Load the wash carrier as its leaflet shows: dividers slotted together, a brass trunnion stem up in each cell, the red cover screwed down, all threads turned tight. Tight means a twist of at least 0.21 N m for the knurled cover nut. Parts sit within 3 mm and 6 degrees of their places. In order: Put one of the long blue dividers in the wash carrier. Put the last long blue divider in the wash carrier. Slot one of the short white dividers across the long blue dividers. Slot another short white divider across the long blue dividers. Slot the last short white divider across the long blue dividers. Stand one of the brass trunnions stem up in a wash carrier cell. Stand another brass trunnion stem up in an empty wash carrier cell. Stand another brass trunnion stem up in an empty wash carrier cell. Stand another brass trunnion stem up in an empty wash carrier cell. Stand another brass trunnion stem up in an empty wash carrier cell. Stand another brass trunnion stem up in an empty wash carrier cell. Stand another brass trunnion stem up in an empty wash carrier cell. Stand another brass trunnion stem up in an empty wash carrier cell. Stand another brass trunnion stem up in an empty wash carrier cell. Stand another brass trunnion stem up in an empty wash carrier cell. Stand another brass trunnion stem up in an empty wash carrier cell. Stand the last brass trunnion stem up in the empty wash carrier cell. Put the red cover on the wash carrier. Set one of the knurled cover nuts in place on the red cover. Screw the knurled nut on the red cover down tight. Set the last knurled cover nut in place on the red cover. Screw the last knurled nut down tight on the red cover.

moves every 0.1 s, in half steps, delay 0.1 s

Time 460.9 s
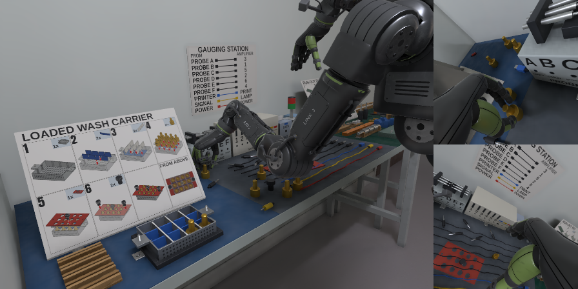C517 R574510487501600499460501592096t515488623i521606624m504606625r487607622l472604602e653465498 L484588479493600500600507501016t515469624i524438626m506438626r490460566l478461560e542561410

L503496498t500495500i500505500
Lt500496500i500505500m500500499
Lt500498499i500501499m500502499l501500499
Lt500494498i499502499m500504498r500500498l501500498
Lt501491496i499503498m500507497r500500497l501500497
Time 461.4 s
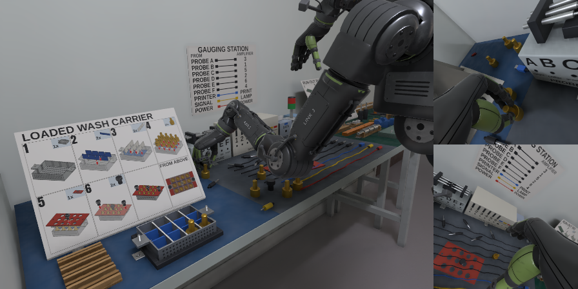C517 R574510487501600499460501592096t515488623i521606624m504606625r487607622l472604602e653465498 L484588479493600500600507501008t515464624i524442625m506440625r490460566l479461559e542561410

L503486500m500506498
L502466499t501491497i499505498m500507498r500500497l501500497
L503444490500502500500t500490497r500500497e484492502
L507432475i499505498l500500498e481494494
L512434455500504500500t500488496i499506498m499507497r500500497l500500498
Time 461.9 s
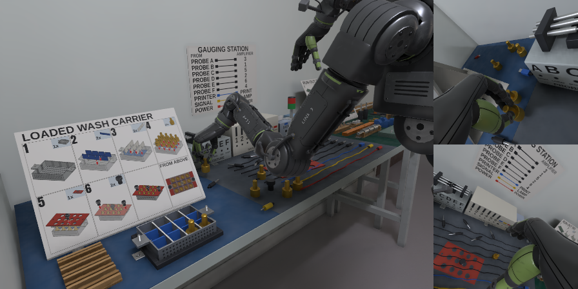C517 R574511487501600499460501592096t515488623i521606624m504606625r487607622l472604602e653465498 L485578477493600500600507500006t516463623i523443624m506442625r490460561l479461555e540560410

L518450429t500486495m499508496l500500498
L521470412498502501500r500499497l500499498
L524486405498504501500i499506498l500499498
L522494403
L520498403499502498500r499499498l500499499e511514411
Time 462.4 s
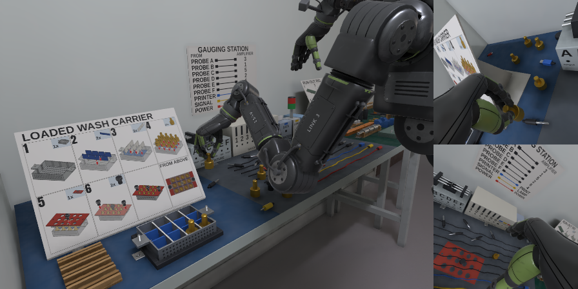C517 R574510487501600499460501592096t515488623i521606624m504606625r487607622l472604602e653465498 L490571454492600500600508497005t516463623i523443624m506442625r491459558l479460552e542566391

L514498402499504498500e510508407
L509498401500504500500e516504408
L501498401r500498499l500499499e520500410
L494496401498502501500
L485496403498504501500
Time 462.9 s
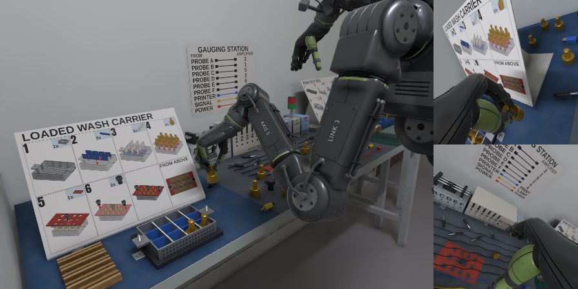C517 R574510487501600499460501592096t515488623i521606624m504606625r487607622l472604602e653465498 L492572427492600500599508494005t516463623i523443624m506442625r490457556l478458551e547566366

L478496403
L470496406499502498500
L465498409499502498500
L461498410498504501500
L459498411
